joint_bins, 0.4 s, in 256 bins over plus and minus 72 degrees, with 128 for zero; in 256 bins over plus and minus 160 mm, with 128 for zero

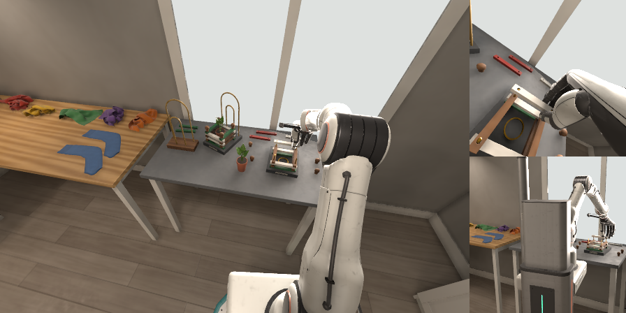R joints 11 38 85 -8 20 -2, 810 -131 121, 4 -2 -100, 98 -21 4, 12, tips 21 50 177, 30 83 178, 6 84 178, -18 79 173, -40 81 155. Torso joints 502. Base. Camera 22 160 792, 71 3 -70, 4 -100 0

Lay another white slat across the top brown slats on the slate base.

128 129 128 131 126 127 0 129 130 127 128 129 128 128 128 129 128 127 127 128 127 128 128 128 128 128
